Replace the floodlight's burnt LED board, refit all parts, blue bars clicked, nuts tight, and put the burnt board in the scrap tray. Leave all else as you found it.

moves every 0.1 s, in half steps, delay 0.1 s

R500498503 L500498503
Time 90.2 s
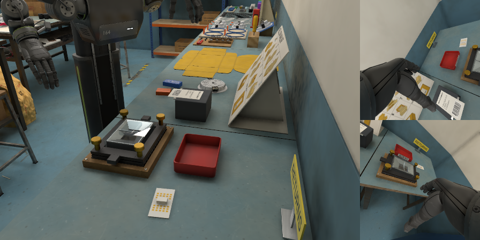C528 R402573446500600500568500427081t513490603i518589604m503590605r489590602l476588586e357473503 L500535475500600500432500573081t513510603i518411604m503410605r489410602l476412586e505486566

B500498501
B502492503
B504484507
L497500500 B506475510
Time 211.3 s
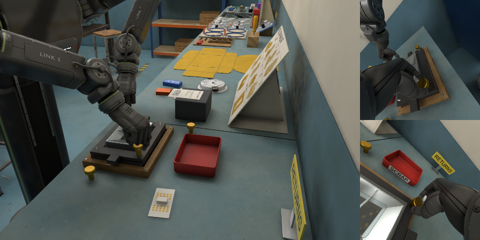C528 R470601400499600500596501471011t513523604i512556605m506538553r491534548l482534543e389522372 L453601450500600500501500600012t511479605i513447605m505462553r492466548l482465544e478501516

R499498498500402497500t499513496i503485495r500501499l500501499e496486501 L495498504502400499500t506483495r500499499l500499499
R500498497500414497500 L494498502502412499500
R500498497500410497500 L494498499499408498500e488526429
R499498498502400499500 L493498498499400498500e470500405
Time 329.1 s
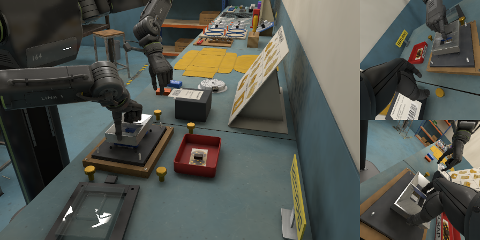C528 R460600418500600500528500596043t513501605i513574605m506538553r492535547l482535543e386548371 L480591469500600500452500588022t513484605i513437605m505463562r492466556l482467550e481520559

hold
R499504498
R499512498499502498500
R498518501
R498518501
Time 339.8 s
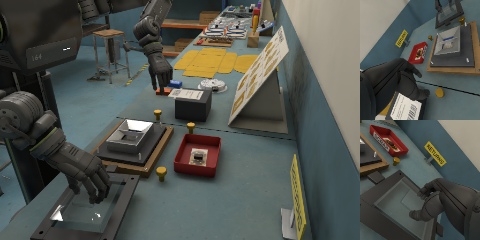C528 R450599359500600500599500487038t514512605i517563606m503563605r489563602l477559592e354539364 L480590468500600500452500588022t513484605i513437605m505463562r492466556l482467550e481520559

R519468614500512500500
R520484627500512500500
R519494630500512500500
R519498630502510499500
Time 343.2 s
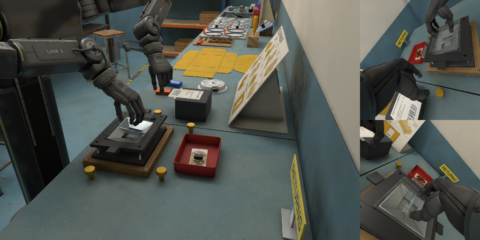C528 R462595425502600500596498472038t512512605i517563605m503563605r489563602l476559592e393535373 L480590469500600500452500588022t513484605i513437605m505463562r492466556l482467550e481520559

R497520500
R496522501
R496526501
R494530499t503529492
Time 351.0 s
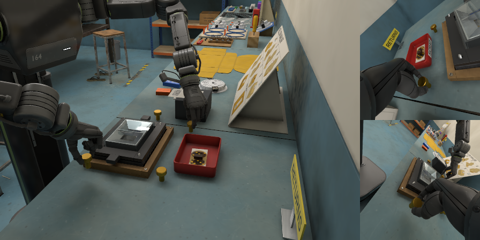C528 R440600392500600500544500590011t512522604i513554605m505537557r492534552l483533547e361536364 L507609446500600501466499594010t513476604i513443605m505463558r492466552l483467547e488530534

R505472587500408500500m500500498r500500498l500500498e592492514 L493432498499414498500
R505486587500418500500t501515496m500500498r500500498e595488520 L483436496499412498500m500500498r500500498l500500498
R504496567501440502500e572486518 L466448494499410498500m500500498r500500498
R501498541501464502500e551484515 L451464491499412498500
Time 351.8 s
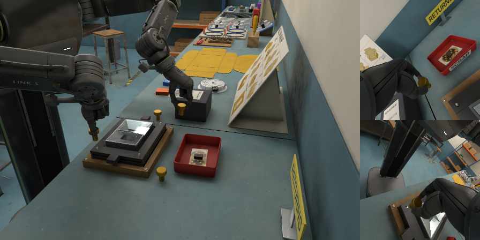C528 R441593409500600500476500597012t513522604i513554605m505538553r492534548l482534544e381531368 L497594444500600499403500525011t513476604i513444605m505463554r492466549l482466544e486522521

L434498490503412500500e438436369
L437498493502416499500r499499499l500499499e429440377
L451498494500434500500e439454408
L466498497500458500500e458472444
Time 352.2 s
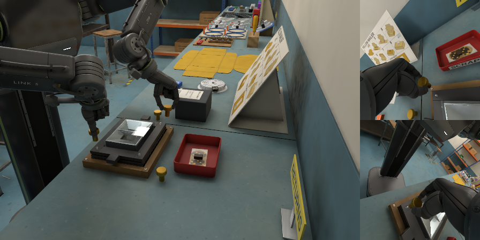C528 R441594409500600500476500597012t513522604i513554605m505538553r492534548l482534543e381531368 L487594442500600500403500476011t513476604i513444605m505462553r492466548l482465543e477511501

L484500500501480502500e478490471
L494500502501492502500
hold
hold
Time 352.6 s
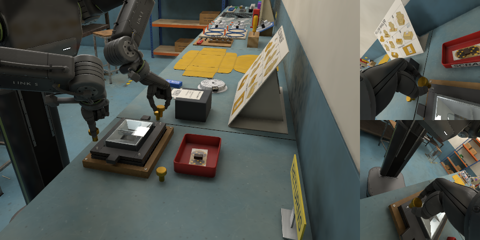C528 R441594409500600500476500597012t513522604i513554605m505538553r492534548l482534543e381531368 L483594442501600500409500458011t513476604i513444605m505462553r491465547l482465543e472507494

hold
R498508504 L497510505e494500490
R499520506 L496522508e489498483
R499526506 L496528508e489500483
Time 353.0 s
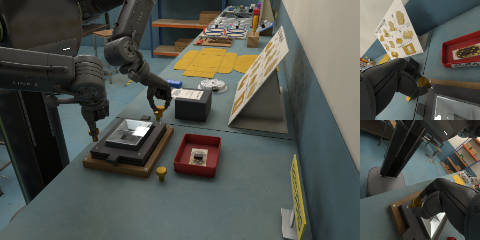C528 R441594409500600500476500597012t513522604i513554605m505538553r492534548l482534543e381531368 L482594442500600500409500458011t513476604i513444605m505462553r491465547l482465543e471507493

R498524504 L498524507
R500518503 L498518504
R500514503 L500514503
R500512503 L500512503
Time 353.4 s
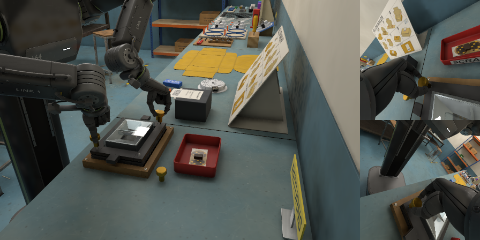C528 R441598409500600501476500597012t513522604i513554605m505538553r492534548l482534543e382533368 L482599442500600500409500458011t513476604i513444605m505462553r491465547l482465543e470507491

R500508503 L500510503500502500500
R500504503500510500500 L501506502500510500500
R498500501500524500500 L501502502500524500500
R498498501500552500500 L503498500500550500500
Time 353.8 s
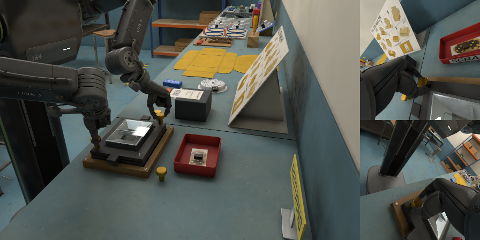C528 R441600409500600500481500598011t512522604i512555606m505538553r492534548l482534543e381534368 L482600442500600500407500463012t513477605i513444605m505462553r491465547l482465543e470508491

R498500501500580500500e440492485 L501498502498580501500e532496554
R498500501500608500500 L501498502498608501500e558522592
R498498501500626500500 L500498503498626501500e572542624
R498498501500628500500 L500498503498628501500e571560639
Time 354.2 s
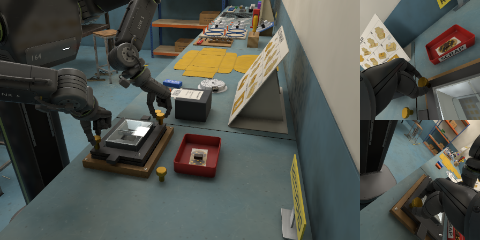C528 R441600409500600499525501597011t511523604i512555606m505538553r492534548l482534543e373533366 L483600442500600501400500506012t513477605i513445605m505462553r491465547l482465543e474508498

R498498501500622500500 L500498503497620500500e551550624
R497498503502614499500e456486497 L500498503497614500500t500484495r500499500e537546613
R497498505502610499500e461524496 L500498503499610498500e522526591
R498498504503608497500 L500498503500610500500e515528581
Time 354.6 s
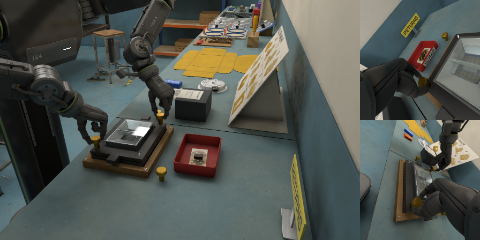C528 R441600409498600499582502558011t511523604i512556606m505538553r492534548l482534543e363528365 L483600442500600501428499569011t513477605i513444605m505462553r491465547l482465543e484516518

R498498501500602497500t505513496i503484495r500501499l500501499 L498498501500602500500e508514556
R500498500499592496500 L497498503498590501500
R500498503499582496500 L498498504497580503500e493470498
R500498503500578497500 L500498503498574501500t499486496e497488497
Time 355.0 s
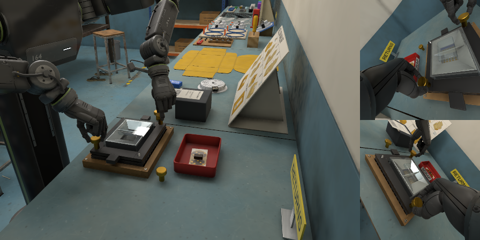C528 R441600409499600500600501499011t512523604i513555606m505538553r492535547l482535542e360535364 L483600442500600501483499599011t513476604i513443605m505462553r491464547l482465543e486517529

R500498503499580498500 L502498499498576501500
R500498503500584500500 L502498499498580501500
R499498506498586501500e590492514 L501498502498588501500
R501500510501590502500e629418533 L500498503498594501500
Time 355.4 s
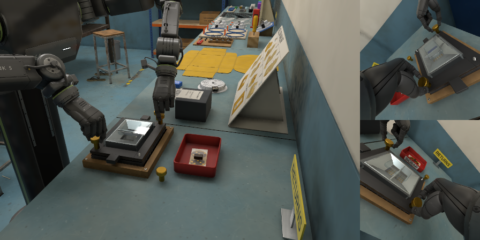C528 R441600409500600501592500460011t512523604i513555606m505538553r492535547l482535542e367538365 L483600442501600501521499598011t513477605i513444605m505462553r491464547l482465543e487522530

R499500506500596503500e661350561 L498498504498598501500
R498498501497600503500e664334590 L498496504498600501500
R497496497494602502500e644362604 L498496504498600501500
R497496497494596502500e613406601 L498498504498594501500
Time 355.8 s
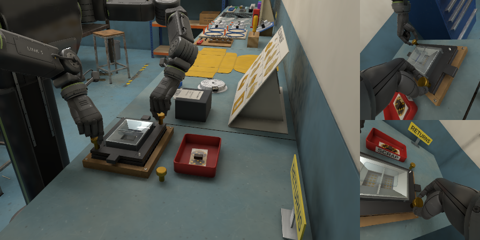C528 R441600410500600502552501414011t511524604i513556606m505538553r492535547l482535542e394515376 L483600442501600500575500566011t512476605i513444605m505462553r491464547l482465543e487537526

R499496498496570501500 L498496501500568503500
R498498501498540501500e538476539 L498498501501538502500
R498498501
hold
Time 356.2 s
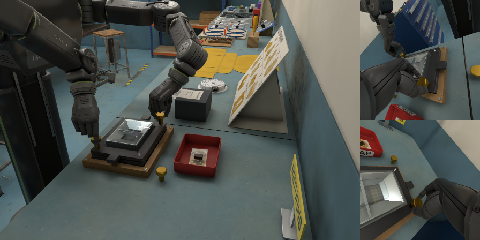C528 R441600409500600500524500403011t512523604i513555606m505538553r492535547l482535542e403509384 L483600442499600500591501542011t511476604i513443605m505462553r491464547l482465543e486540519

hold
R498498501498492501500t504511497i501488496r500501500e501492504 L497498503499494498500t501489497i502512497
R498498501498482501500t501504499i500495499e498486504 L497498503499482498500t501496499i501505499
R498498501500452500500t500499500i500501500r500499500 L498498501499452498500t500501500i500499500
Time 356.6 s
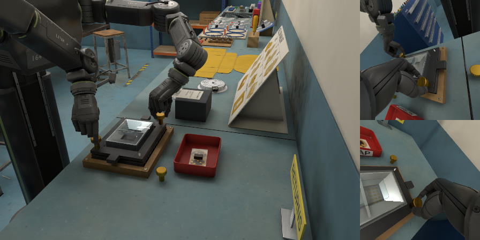C528 R441600409500600500525500403011t513522604i513555605m505538553r492536547l482535542e403508385 L483600442499600500591500543011t511476605i513443605m505462553r491464547l482465543e486540518

R500498503500422500500t499499500r500499500e459480479 L500498503502422499500t500501500
R497500503500392500500t499499500i500502500e423502445 L500498503502392499500t501501500i500498500e506460570
R497498503500376500500t499498500i500502500e384534417 L498498501500376500500t501502500i500498500
R496498501502382499500t499495500i500506500m500500501r500500501l500500501e366556411 L497498500497382500500t500506500i500496500m500500501r500500501l500500501
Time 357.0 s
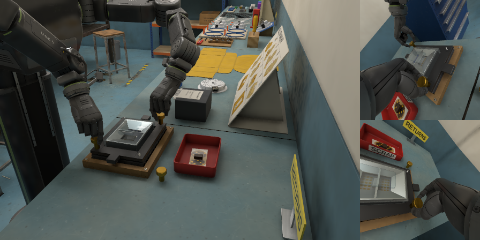C528 R441600410499600500565500424015t513520604i513558606m505538553r492535547l482535542e398505382 L483600442501600501563498578014t512478605i513440605m505462553r491464547l482465543e488537527

R496498498500398497500t500496500m500499504l501498502e375560428 L496496498496398501500t500506500i500495500m500501504l500501503
R497498497500414497500m500498506r500499505l500499503e394552448 L496496501497414500500t501505500i500497500m500500505r500502505e483400480
R499498498500418497500m500499506r500499504l501498503e410544463 L494498505500418503500t501502500i500501500m500500505r500501503l501502504e488436479
R500500500502414499500m500500505r500499506l500499504e421534474 L494500505500414503500i500502500m500500505l500501502e500498500
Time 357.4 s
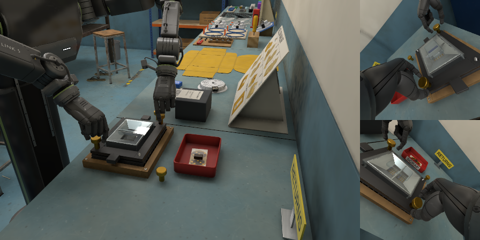C528 R441600409499600500598501479020t512516604i513563606m505536559r492534551l482533545e374515368 L483600442501600501503499600022t512484605i513436605m505462558r492466551l482466546e486518529

R498500501502406499500e440518485 L496498501498406501500m500501504r500500502
R500498503502406499500r499500503l500500502e473490499 L503496497496404498500l500500501
R500496500500414497500m500500501l500500502e499470508 L506494498495412497500
R502496499500424497500r500500501e509472508 L503496497496420498500r500500502l501500501
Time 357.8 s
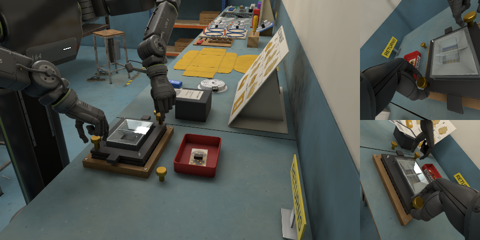C528 R440601410498600500597502526021t512516604i513563606m505537562r492534555l482532548e367517367 L482600442499600501458499591021t512484605i513437605m505463562r492466553l481467547e487522530

R503496497500430497500e510500502 L500498500499426498500l501500501
R504498499499424498500e494550487 L497498500500422500500r500500502l500500501e496510449
R501500502499408498500e492594481 L498498501500408500500l500500501e490496425
R497498503502388499500 L496500501500390500500l500500501e478470396
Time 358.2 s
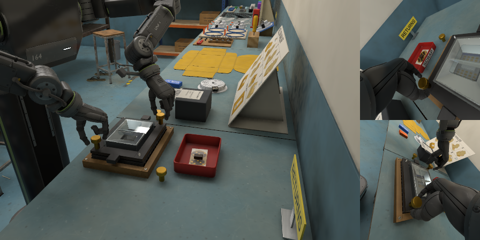C528 R442601409499600498573502568021t512516604i513563606m505536562r492534555l482532550e367520366 L483600442499600500418499558021t512484605i513438605m505463562r492466555l482467549e487526522

R494496502504372499500 L498500501502374499500e458442366
R495496504504364499500 L498498501502366499500e442434356
R499496506504372499500 L500498503502374499500l501500501e434434370
R501498507502392499500 L500496503500392497500e436448395
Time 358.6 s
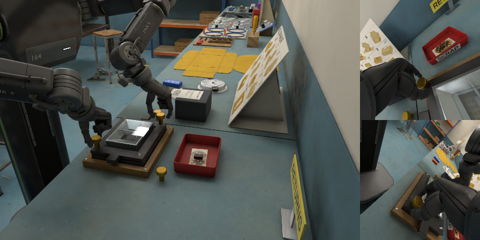C528 R441600409500600499517501599021t512516604i513563606m505536562r492534555l482532550e372529366 L483601442499600500400499497021t512484605i513438605m505463562r492466555l482467549e482519507

R499496506500428500500 L500494503502428499500
R498498504
hold
L498498501500498500500
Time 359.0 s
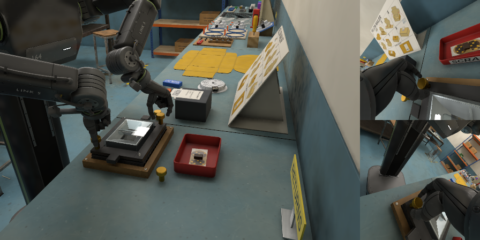C528 R441600409500600500476500597021t512516604i513563606m505536562r492534555l482532550e383531368 L483600442500600500409500458021t512484605i513438605m505463562r492466555l482467550e474513493

R500500503500500500500
hold
L500500503
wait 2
L499500506
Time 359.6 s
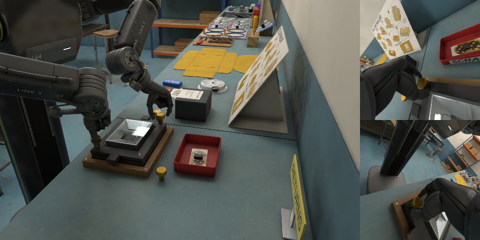C528 R441600409500600500476500597021t512516604i513563606m505536562r492534555l482532550e383531368 L483600442500600500409500458021t512484605i513438605m505463562r492466555l482467550e474513493

hold
hold
L500500503
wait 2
R498498504500504500500t500504501i499494500 L500498503500504500500t500495500i500505500e495492497
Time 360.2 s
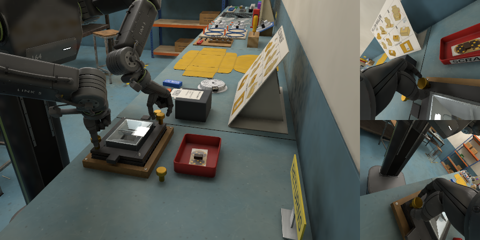C528 R441600409500600500476500597021t512516604i513563606m505536562r492534555l482532550e383531368 L483600442500600500409500458021t512484605i513438605m505463562r492466555l482467550e474513493

R499498506500508500500 L501498504500506500500e492484496
Rt500504500i500493499 L501498504500506500500t500495500i500505500
Rt500505500i501493500 L498500504500504500500t500495500i500506500
R500500503500504500500t500505500i501494500 L498500504500504500500t500500499i500506500
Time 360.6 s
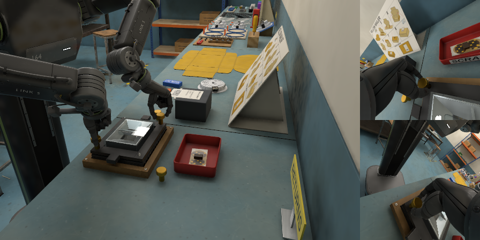C528 R441600410500600501480500598013t513521605i513557606m505536562r492534555l482532550e382531368 L483600442500600500408500461014t513480605i513444606m505463562r492466555l482467550e473511493

R500500503500512500500t500502500i500499500 L500500503500512500500t500501500i500506500
R498500501500540500500t501505499i501494498e472492492 L500500503500540500500t500495499i500505499
R498500501497572500500t501511497i501488496m500500498r500500498l501501498 L500498503500574500500t500487498i501509497m500500498r500500498l500500498
R498498501497606500500t502515495i502484494m500500497 L498498504498606501500t501481495i502513495m500500497e538498577
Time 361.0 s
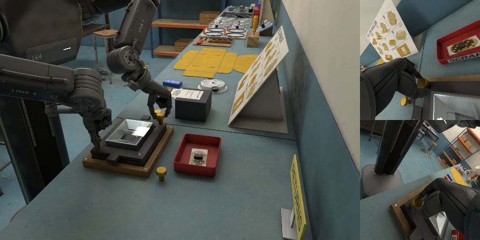C528 R441600410500600500492500600012t512522605i513556606m505536562r492534555l482532550e381531368 L483600442500600500404500473013t513480605i513446606m505463562r492466555l482467550e473510493

R498498501500626500500i502484495r500500497 L498498504498626501500i503514495r500500498e554516609
R500498503502626499500t502513496m500500497l500500498e423478489 L498498504498626501500t500482495i502515495m500500497r500500498l501500498e561542623
R500498503502618499500r500500498e442474493 L498498504499618498500i503516495r500500498e554556624
R498498504502608499500m500500497r500500498l500500498e455490496 L500498503499608498500t499484496m500500497r500500498l500500498e540550610
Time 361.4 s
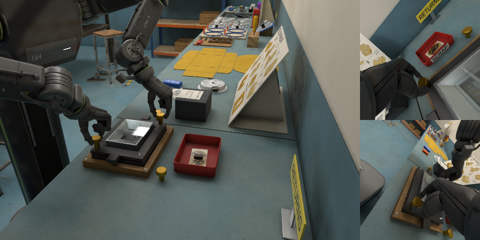C528 R441601409499600499563502578010t513523604i513556605m506537558r492534552l482533547e366526365 L483600443499600501412499547011t514477604i513445606m506463558r492466552l483467547e482514513

R497498505502604499500e462520495 L500498503497604500500e527544598
R497498505502602499500m500500497r500500498l500501498e464552494 L500498503498604501500i502517494m500500497r500500498l500500498e515526581
R498496504502600499500 L500498503498600501500e510524565
R500496503500592497500m500500498r500500498l500501498 L499498506497590500500e505512543
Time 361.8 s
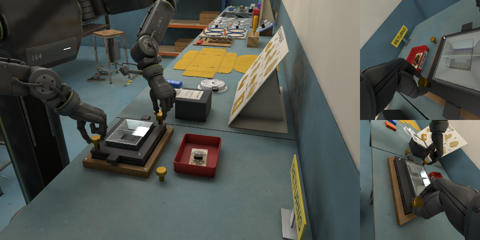C528 R441601410498600500596502530010t511523604i512556605m506537555r492533550l482534544e360531364 L483601442500600501454499589011t513477605i513445606m506463555r492466550l482467545e486519527

R501496502500584497500 L499500506497582500500m500499498r500499498l500499498e499490514
R500496503499578498500 L501500504498576501500e495476494
R500498503499578498500m500501499r500501499l500501499 L501498502500576500500
R500498503497580500500 L503498500497578500500t500487496r500499499l500499499
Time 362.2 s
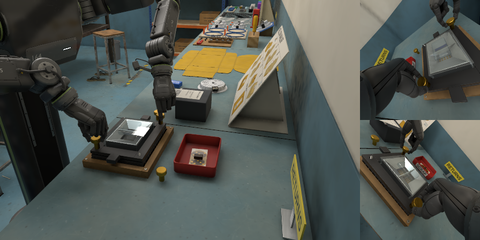C528 R441600410500600501599500488011t512523604i512555605m506537554r492533549l482535543e362535364 L483601443500600501493499600011t513476605i512443606m506462553r492465548l482466543e486518529

R500498503498582501500e570516509 L501498502497582500500
R501498507501584502500e599470519 L501498504498586501500e508574516
R499498508501590502500t503514496r499501499e635398544 L501498504500590503500e508586491
R498498504498596501500e660346573 L500498503500596503500
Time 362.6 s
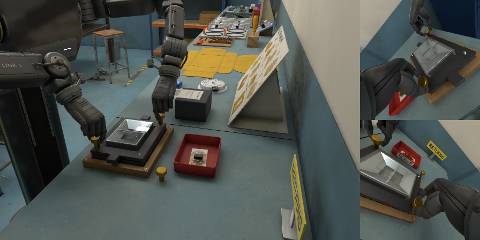C528 R441601410500600502583501445011t510523604i512556605m506538553r492534548l482535543e372537366 L483601442501600501539499592011t514476604i513444606m506462553r492464548l482465543e487527532

R498498501495600504500e657346595 L501498504498598504500
R497496500495600504500t507512497r500501500e631378604 L499498506498598504500
R497496500495588504500e597422588 L499498506498586501500
R498496501497560503500e558456561 L500498503498558501500
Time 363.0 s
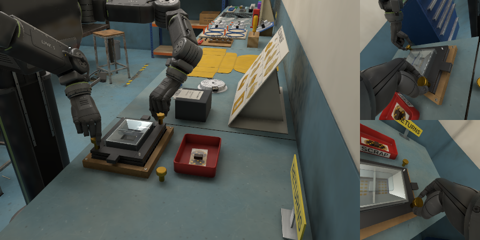C528 R441601410501600501536501407011t512523604i512556605m506538553r491536547l482535543e400511381 L483601442500600500585500553011t513476604i512443606m506462553r492464548l482465543e487538522

L500496503500530500500
hold
hold
hold
